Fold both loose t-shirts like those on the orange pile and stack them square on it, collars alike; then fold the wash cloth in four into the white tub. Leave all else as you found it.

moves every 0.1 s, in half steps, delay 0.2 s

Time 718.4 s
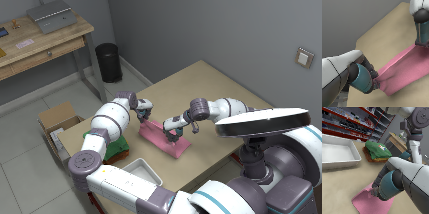C545 R499794488495600501403495523000t520547653i525565655m505562654e631785504 L462793524485599506433494426000t522454654i530436655m506439654e423721395

R474500469500504500500 L472500469502500497500e483502462
R477502472500504500500e464508498 L475502471
R488508488 L488510488501500498500
R503516506 L504518505
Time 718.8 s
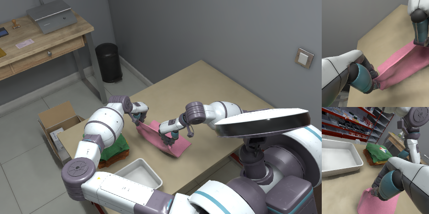C545 R493794482495600501404495526000t520547653i525565655m505562654e623787503 L456793517487599508433497426000t522454654i530436655m506439654e420721387

R518516520500498500500 L520518521497500501500
R526508527 L525510529496500502500
R528506528500496500500 L526506531498500503500
R526508527500496500500 L527508530498500503500
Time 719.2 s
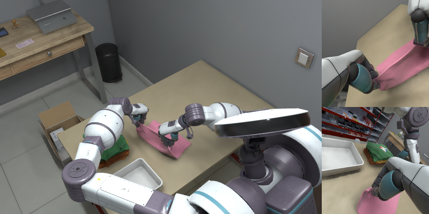C545 R496796485495600501403495525000t520547653i525565655m505562654e628786503 L459796521487599507433496426000t522454654i530436655m506439654e421723391

R523512528500496500500 L523510528495500504500
R523514528500496500500 L523514528495500504500e521494540
R524520526500496500500 L523518528495500504500e522496538
R525522524500496500500 L523520528e521500535
